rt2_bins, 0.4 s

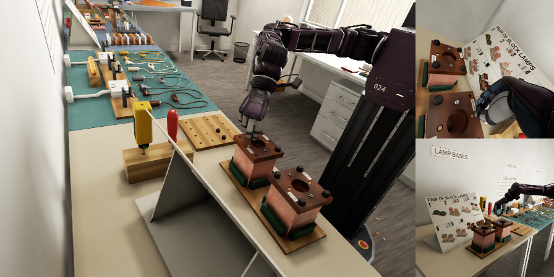R 607 -109 168, 0 0 -100, 86 50 0, 9, tips 13 27 105, 20 48 105, 6 49 106, -8 35 47, -18 35 43. Base. Camera 1048 235 519, -53 -63 -57, -81 58 10

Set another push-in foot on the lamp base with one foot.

0 135 148 118 128 128 128 255 128 128 128 128 128 128 128 128 128 128 128 128 128 128 128 128 128 128
